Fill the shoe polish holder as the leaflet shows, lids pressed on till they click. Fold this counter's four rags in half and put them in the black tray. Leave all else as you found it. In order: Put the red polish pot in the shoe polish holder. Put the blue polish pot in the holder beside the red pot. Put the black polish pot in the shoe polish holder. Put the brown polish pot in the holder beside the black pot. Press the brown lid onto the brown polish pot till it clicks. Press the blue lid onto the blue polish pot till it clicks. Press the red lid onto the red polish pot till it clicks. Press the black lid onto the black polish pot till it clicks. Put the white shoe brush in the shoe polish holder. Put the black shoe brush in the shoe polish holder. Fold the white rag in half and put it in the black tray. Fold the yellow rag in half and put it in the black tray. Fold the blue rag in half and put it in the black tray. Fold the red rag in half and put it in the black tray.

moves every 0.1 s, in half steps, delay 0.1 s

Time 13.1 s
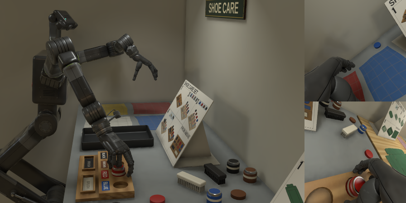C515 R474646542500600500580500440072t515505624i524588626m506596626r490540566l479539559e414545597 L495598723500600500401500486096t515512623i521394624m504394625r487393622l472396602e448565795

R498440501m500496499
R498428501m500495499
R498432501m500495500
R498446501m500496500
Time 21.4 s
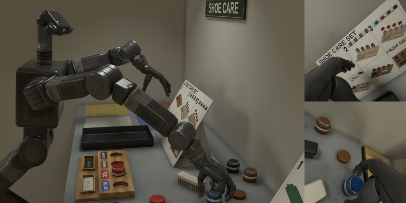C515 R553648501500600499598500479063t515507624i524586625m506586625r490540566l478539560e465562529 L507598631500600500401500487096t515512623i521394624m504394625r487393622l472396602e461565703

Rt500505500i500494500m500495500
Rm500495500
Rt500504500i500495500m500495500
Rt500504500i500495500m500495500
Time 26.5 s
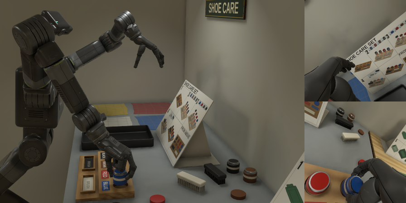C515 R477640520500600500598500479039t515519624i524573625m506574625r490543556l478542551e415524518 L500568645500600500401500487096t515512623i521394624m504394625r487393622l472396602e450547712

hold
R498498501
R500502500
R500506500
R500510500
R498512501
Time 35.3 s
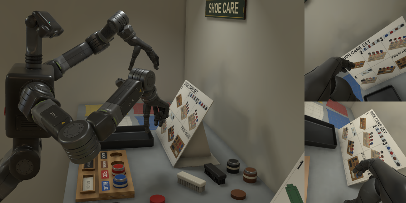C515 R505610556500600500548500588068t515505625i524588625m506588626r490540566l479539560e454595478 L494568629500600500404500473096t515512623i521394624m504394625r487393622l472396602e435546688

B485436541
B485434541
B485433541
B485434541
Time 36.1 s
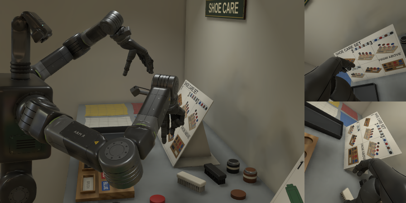C515 R517610532500600500526500596068t515505625i524588625m506588626r490540566l479539560e486595444 L490567599500600500413500451096t515512623i521394624m504394625r487393622l472396602e419547643

B488449532
B489454529
B490459526
B491465522
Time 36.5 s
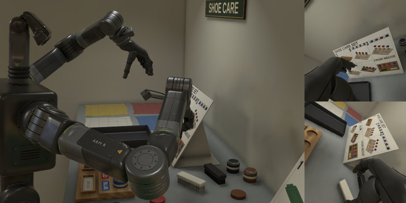C515 R524610523500600500517500599068t515505625i524588625m506588626r490540566l479539560e502595433 L490567588500600500418500443096t515512623i521394624m504394625r487393622l472396602e415547625

B493472517
B495479513
B497487509
B498494504
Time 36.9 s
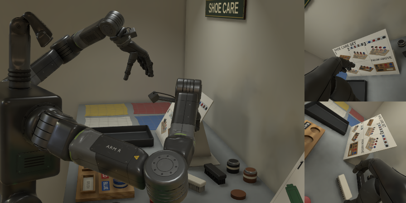C515 R528610518499600500512500599068t515505625i524588625m506588626r490540566l479539560e511595427 L491567581500600500421500438096t515512623i521394624m504394625r487393622l472396602e414547614

hold
hold
hold
hold
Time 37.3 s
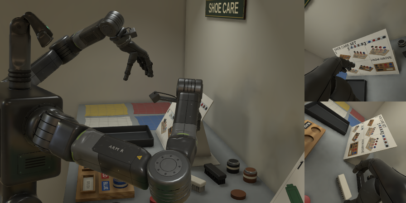C515 R529610518500600500511500599068t515505625i524588625m506588626r490540566l479539560e512595426 L491568581500600500422500438096t515512623i521394624m504394625r487393622l472396602e414547613

R507502505499500498500
R515508517500502496500
R533518533499504489500
R547528543498506488500
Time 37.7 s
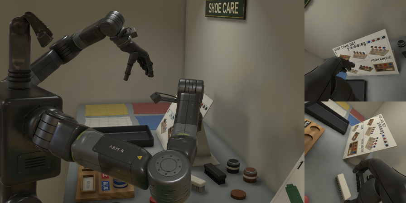C515 R530611519501600500511500599068t515505625i524588625m506588626r490540566l479539560e513596427 L491567580500600500422500438096t515512623i521394624m504394625r487393622l472396602e414546612

R557534549497506486500
R562536554498506483500
R562536554497506481500
R562534554497506481500
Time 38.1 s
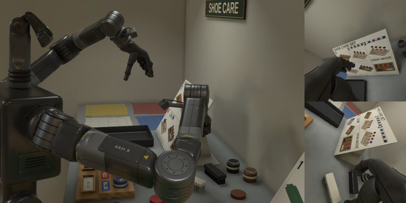C515 R542617528509600498515500599068t515505625i524588625m506588626r490540566l479539560e516600436 L491568580500600500422500438096t515512623i521394624m504394625r487393622l472396602e414547612

R562534556497506481500
R562536556498506483500
R564536555499504485500
R564534555501504488500
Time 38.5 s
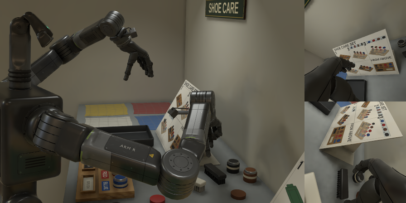C515 R555625538520598495519501598068t515505625i524588625m506588626r490540566l479539560e518604448 L491568580500600500422500438096t515512623i521394624m504394625r487393622l472396602e414546612

R567532555
R564530555500502496500
R563528553
R560524550
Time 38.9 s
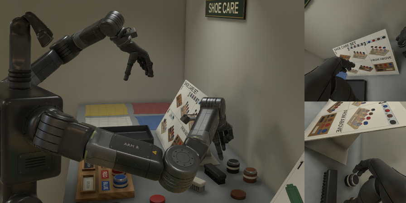C515 R568632548524597495521500598068t515505625i524588625m506588626r490540566l479539560e520606461 L491568580500600500422500438096t515512623i521394624m504394625r487393622l472396602e414546612

R547518539
R532510526
R514504513 L496498500
hold
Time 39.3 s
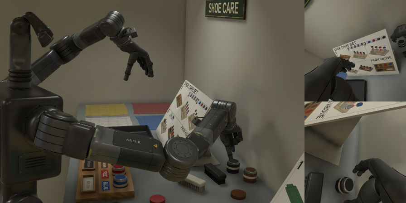C515 R578636556525597494521501598068t515505625i524588625m506588626r490540566l479539560e520605473 L491568580500600500422500438096t515512623i521394624m504394625r487393622l472396602e414546612

hold
hold
hold
R498502501
R500508500
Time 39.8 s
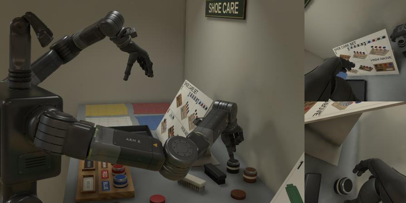C515 R579637557525597495521500598068t515505625i524588625m506588626r490540566l479539560e520605474 L491568580500600500422500438096t515512623i521394624m504394625r487393622l472396602e414546612

R501520502
R504528503e498506505
R505536504e497508506
R505534502
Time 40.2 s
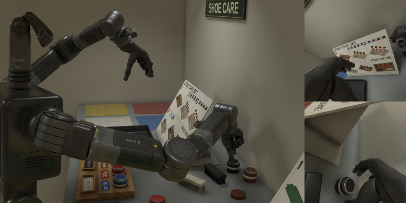C515 R579641557525597495521500598068t515505625i524588625m506588626r490540566l479539560e519606474 L491568580500600500422500438096t515512623i521394624m504394625r487393622l472396602e414546612

R503526501
R501516502
hold
R498500501
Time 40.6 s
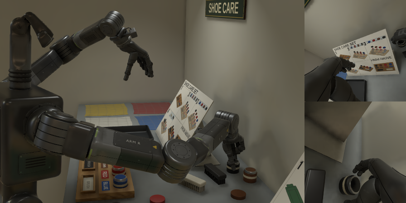C515 R581646558525597495521500598068t515505625i524588625m506588626r490540566l479539560e519608475 L491568580500600500422500438096t515512623i521394624m504394625r487393622l472396602e414546612

hold
hold
Rt500504500i499495500m500495500
hold
Rt500504500i500495500m500495500
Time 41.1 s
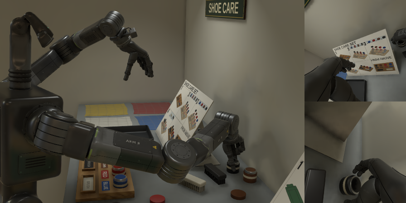C515 R581647558525597495521500598063t515507625i524585625m506586626r490540566l479539560e519608475 L491568580500600500422500438096t515512623i521394624m504394625r487393622l472396602e414546612

Rt500504500i500495500m500495500
Rt500504500i500495500m500495500
Rt500504500i500495500m500495500
Rt500504500i500495500m500494500
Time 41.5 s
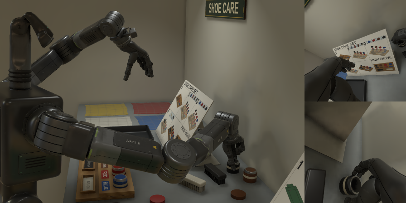C515 R581647558525597495521500598052t515512625i524579625m506580626r490540566l479539560e519608475 L491568580500600500422500438096t515512623i521394624m504394625r487393622l472396602e414546612

Rt500504500i500495500m500494500
Rt500504500i500495500m500494500
Rt500504500i500495500m500494500
Rt500507499i500497499m500497499
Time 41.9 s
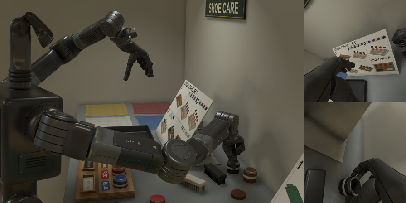C515 R581647558525597495521500598044t515515625i524574626m506574626r490540566l479539560e519608475 L491568580500600500422500438096t515512623i521394624m504394625r487393622l472396602e414546612

Rt501521496i499491498m500491497r500501498l500500498
Rt503535490i498485496m500485494r500500497l501500497
Rt503537488i498483495m499483493r500500497
Rt504538488i498480495m499480493r500500497l501501497
Rr500500497
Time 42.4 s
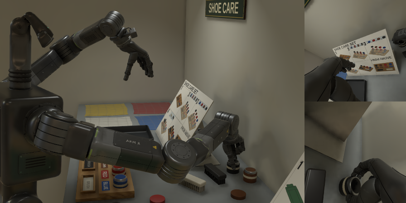C515 R581647558525597495521500598040t515518624i524573625m506573625r490540563l479539557e519608475 L491568580500600500422500438096t515512623i521394624m504394625r487393622l472396602e414546612

Rr500500497l500500498
Rm500481493r500500497l500500498
hold
R496494500r500501497l500501498
R496484500
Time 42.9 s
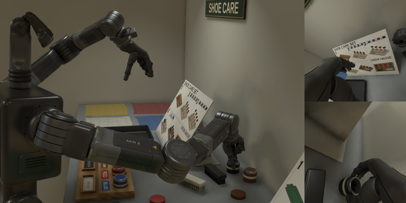C515 R581647558525597495521500598040t515517624i524572625m506572625r490540559l479540554e519608475 L491568580500600500422500438096t515512623i521394624m504394625r487393622l472396602e414546612

R495468498
R493444495r499501499l500501499
R486426491
R470430482
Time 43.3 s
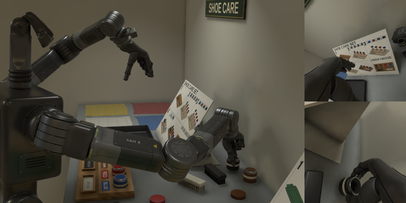C515 R580642557525597495521500598040t515517624i524572625m506572625r490541557l478541552e519606475 L491568580500600500422500438096t515512623i521394624m504394625r487393622l472396602e414546612

R450448469r500501499l500501499
R431474457
R421488451
R414496447e492512419
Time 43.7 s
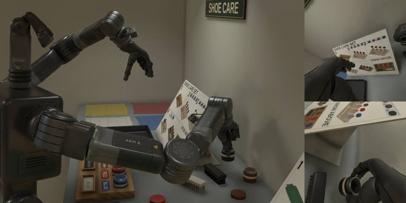C515 R572632552526596495521500598040t515517624i524572625m506572625r490542556l478542551e520605466 L491568580500600500422500438096t515512623i521394624m504394625r487393622l472396602e414546612

R412498451e490504424
R409498464
R404500480
R401500495
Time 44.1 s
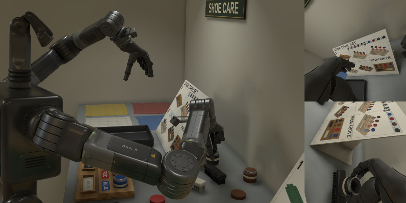C515 R556631543526596495521500598040t515517624i524572625m506572625r490542556l478542551e518606451 L491567580500600500422500438096t515512623i521394624m504394625r487393622l472396602e414546612

R401498504
R400498507
R400498507
R399498509
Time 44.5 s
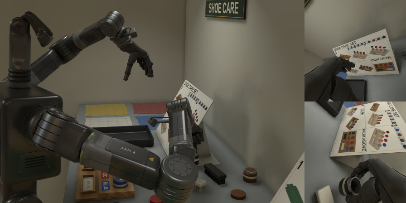C515 R537632543526596495521500598040t515517624i524572625m506572625r490542556l478542551e517608448 L491568580500600500422500438096t515512623i521394624m504394625r487393622l472396602e414546612

R401498513
R406498528
R411500541
R417500552
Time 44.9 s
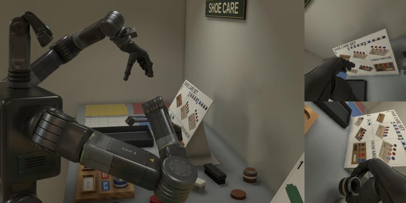C515 R518632546526597495521500598040t515517624i524572625m506572625r490542556l478542551e517611452 L491568580500600500422500438096t515512623i521394624m504394625r487393622l472396602e414546612

R417500557e500512588
R418500558e497508589
R417500557
R417500557
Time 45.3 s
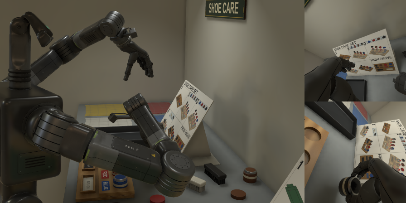C515 R503632556525597494521500598040t515517624i524572625m506572625r490542556l478542551e517613469 L491568580500600500422500438096t515512623i521394624m504394625r487393622l472396602e414546612

R417502557
R418502558
R419502557
R418500558
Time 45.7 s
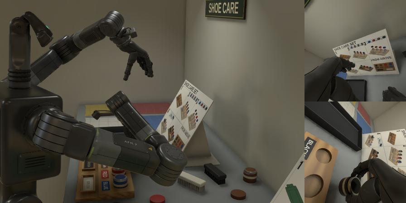C515 R487633567525597494521500598040t515517624i524572625m506572625r490542556l478542551e513615487 L491568580500600500422500438096t515512623i521394624m504394625r487393622l472396602e414546612

R418502556e467486585
R426508549e474474572
R438514541e477482555
R461522525
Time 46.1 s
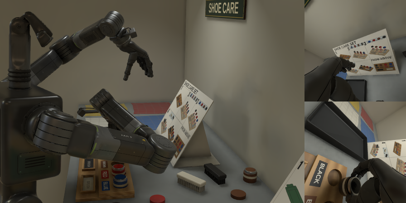C515 R471635580526596494521500598040t515517624i524572625m506572625r490542556l478542551e505613507 L491568581500600500422500438096t515512623i521394624m504394625r487393622l472396602e414546612

R482524509
hold
hold
R501498497
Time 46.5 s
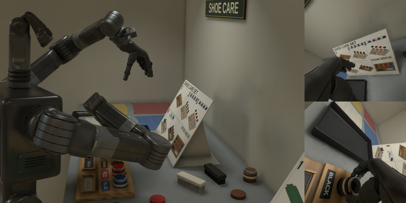C515 R467639582526596494521500598040t515517624i524572625m506572625r490542556l478542551e504614508 L491568581500600500422500438096t515512623i521394624m504394625r487393622l472396602e414546612

R499498498
Rt505538488r500501500
hold
hold
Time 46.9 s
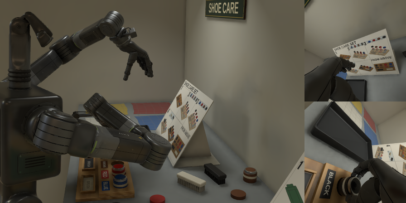C515 R467639582525597494521500598040t516517625i524572625m506572625r490543556l478542551e504614508 L491568581500600500422500438096t515512623i521394624m504394625r487393622l472396602e414546612

R501498497
hold
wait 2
R499500498
R499502498
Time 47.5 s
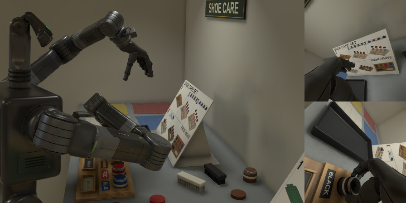C515 R467639582525597495521500598040t516517625i524572625m506572625r490543556l478542551e504614508 L491568581500600500422500438096t515512623i521394624m504394625r487393622l472396602e414546612

R500508500
R498510501
R498512501
R497512499
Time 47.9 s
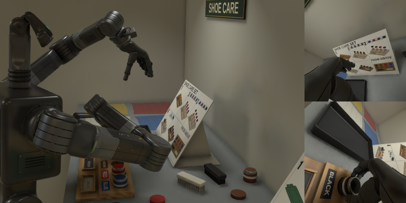C515 R467640582525597494521500598040t516517625i524572625m506572625r490543556l478542551e504615507 L491568581500600500422500438096t515512623i521394624m504394625r487393622l472396602e414546612

R499514498
R499514498
R499510498
R499504498
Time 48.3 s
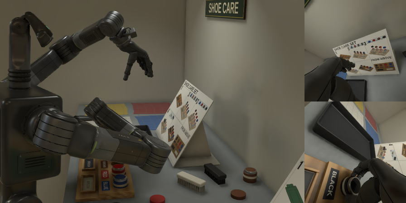C515 R467644582525597494521500598040t516517625i524572625m506572625r490543556l478542551e503617507 L491568581500600500422500438096t515512623i521394624m504394625r487393622l472396602e414546612

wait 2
Rt501520496i498490498m500490497
Rt501500500i500499500m500499500
Rt500499500i500501500m500501500
Rt500499500i500502500m500502500
